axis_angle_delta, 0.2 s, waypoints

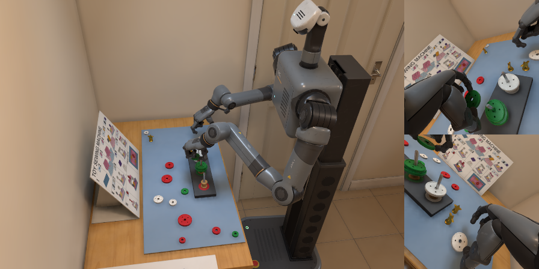R 412 -271 74, -1 -1 -100, 98 21 -1, 35, tips 17 11 112, 27 82 114, 6 44 75, -13 40 66. L 466 -8 129, 1 0 -100, -90 44 -1, 22, tips 17 -20 108, 26 -72 109, 6 -44 66, -13 -42 59. Base. Camera 541 1135 1181, -7 -78 -63, -100 8 2

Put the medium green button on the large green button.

right position: 0.0 -0.4 -2.9; rotation: 0.07 -0.19 -0.98 0.4; gripper: 3.5; thumb: 0.0 0.0 0.0; index: 0.0 0.0 0.0; middle: 0.0 0.0 -0.1; ring: 0.0 0.0 0.0
left position: -2.4 -0.7 0.2; rotation: 0.24 0.95 -0.19 0.5; gripper: 0.7; thumb: 0.0 -0.3 -0.1; index: 0.0 0.4 -0.1; middle: 0.0 0.0 0.0; ring: 0.0 0.0 0.0
base: 0.0 0.0 0.0
